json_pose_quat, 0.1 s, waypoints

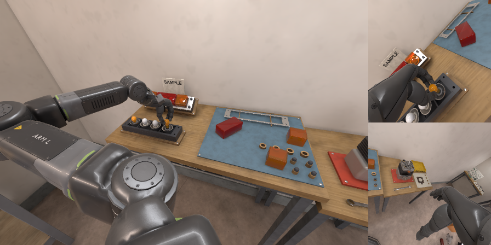R 431 -57 337, 0 0 -100, 100 0 0, 96, tips 15 -12 123, 21 106 124, 4 106 125, -13 107 122, -28 104 102. L 158 630 92, 1 0 -100, -84 -54 -1, 16, tips 15 -29 125, 24 -61 125, 6 -60 125, -10 -42 59, -22 -41 53. Base. Head 69 36. Camera 63 84 484, 25 76 -61, 93 -36 -7
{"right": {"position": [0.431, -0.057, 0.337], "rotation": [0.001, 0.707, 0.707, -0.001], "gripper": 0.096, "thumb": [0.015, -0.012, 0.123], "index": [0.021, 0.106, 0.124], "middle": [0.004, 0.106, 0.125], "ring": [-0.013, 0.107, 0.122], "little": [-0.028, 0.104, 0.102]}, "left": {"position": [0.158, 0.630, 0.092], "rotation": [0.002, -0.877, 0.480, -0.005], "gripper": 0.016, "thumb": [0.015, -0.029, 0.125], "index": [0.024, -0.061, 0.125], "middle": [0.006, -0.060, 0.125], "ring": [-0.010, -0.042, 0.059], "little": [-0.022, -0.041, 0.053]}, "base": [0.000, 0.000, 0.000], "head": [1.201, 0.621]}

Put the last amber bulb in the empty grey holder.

{"right": {"rotation": [0.000, 0.707, 0.707, -0.001]}, "left": {"position": [0.156, 0.630, 0.085], "rotation": [0.003, -0.877, 0.480, -0.016], "gripper": 0.002, "thumb": [0.016, -0.035, 0.123], "index": [0.023, -0.057, 0.124], "middle": [0.006, -0.057, 0.124], "ring": [-0.010, -0.040, 0.060], "little": [-0.021, -0.040, 0.054]}, "base": [0.000, 0.000, 0.001], "head": [1.194, 0.622]}
